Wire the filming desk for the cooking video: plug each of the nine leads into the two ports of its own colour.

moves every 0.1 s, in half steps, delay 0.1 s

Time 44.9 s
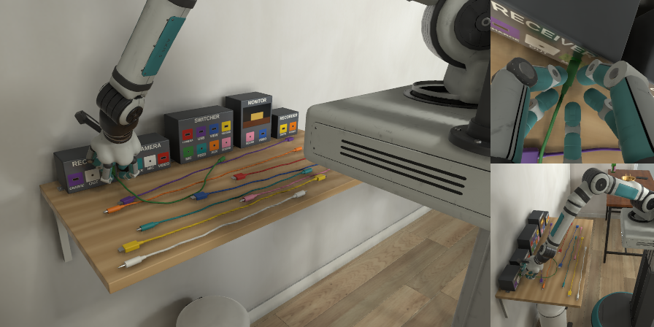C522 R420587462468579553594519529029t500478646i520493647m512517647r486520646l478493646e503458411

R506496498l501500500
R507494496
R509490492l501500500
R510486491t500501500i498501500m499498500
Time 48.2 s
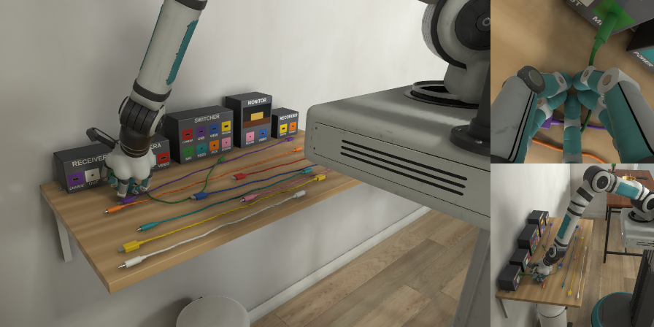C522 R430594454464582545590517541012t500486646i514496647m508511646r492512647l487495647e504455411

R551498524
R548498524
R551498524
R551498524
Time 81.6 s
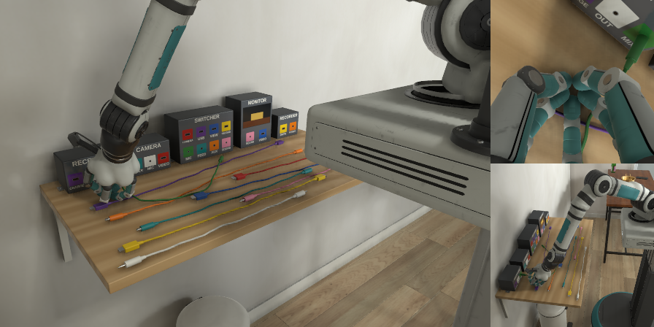C522 R422594446463582544589518541013t500485647i513496646m508512646r491512647l491495645e501459406

R530504465l492501503
R533504462l491501504
R532504464l490500504
R532502466l490499505
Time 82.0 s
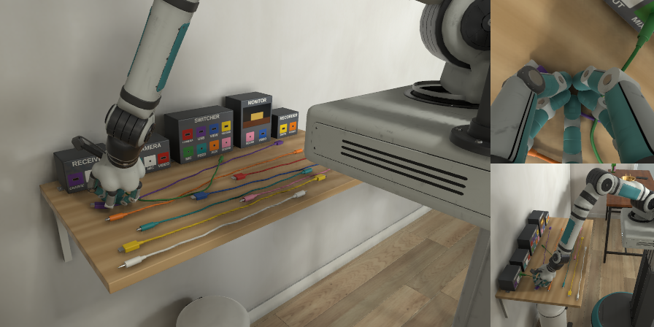C522 R426595441463582544589518541012t500486647i513496646m508512646r492511646l491497644e502456403

R530502468r499501501l489499505
R521498479l488499505
R512490489l488499505
R507476496r499502501l488499505
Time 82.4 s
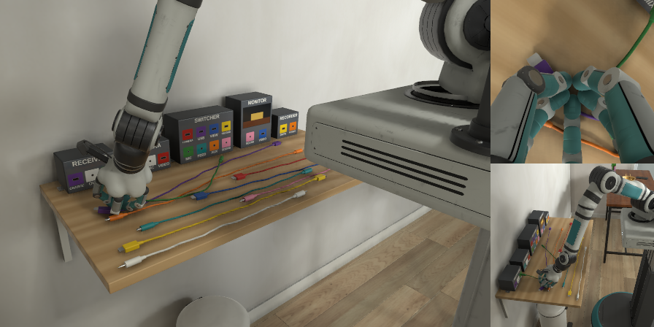C522 R431594435463582544589518542012t500486647i513496646m508512646r492511646l489497645e503454400

R507462496t500498500i502499500m501501500r499502500l489498503
R515452484t500495500i505498500m504504500r497504500l493497500
R524450473t500494500i506498500m504505500r496505500l500498498
R526458472t500495500r497504500l503498497
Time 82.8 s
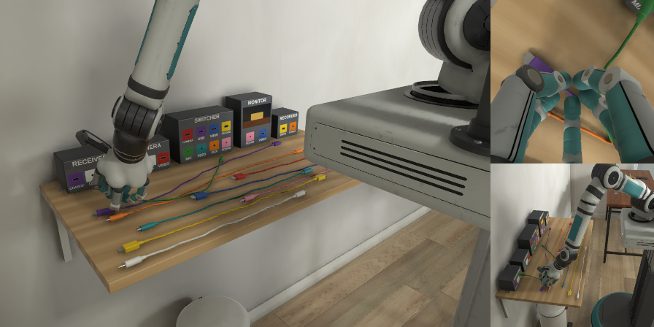C522 R432588433463582544589518542016t500484646i515495646m509513646r491513647l477495649e506448399

R521468479
R513482488l502500499
hold
hold
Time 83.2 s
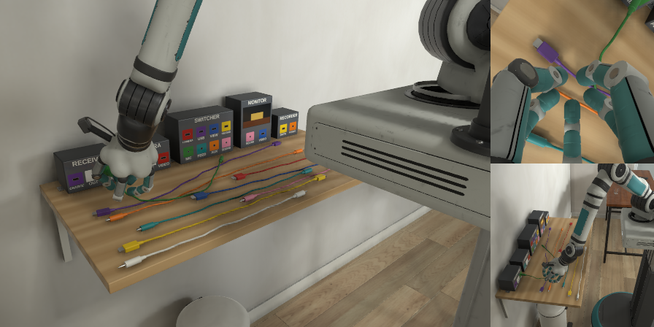C522 R437581429463582544589518542025t500479646i519494646m512516646r488517647l480493647e511441396

hold
R503498500500498500500
R501496501499496499500
R501494504496488496500
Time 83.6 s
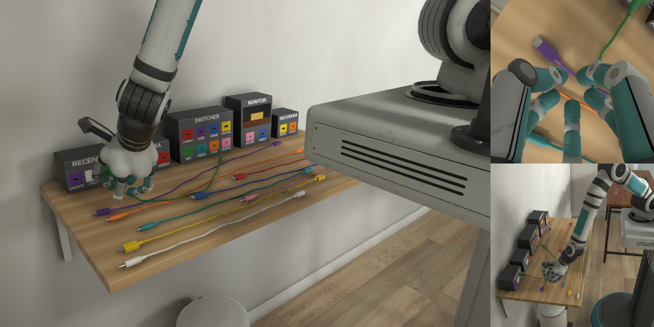C522 R436581429463582544589518542026t500479646i520494646m512517646r488517647l480493647e511441396

R504494507495480494500
R504496510493472493500
R502498511492464491500
R502498511491460492500
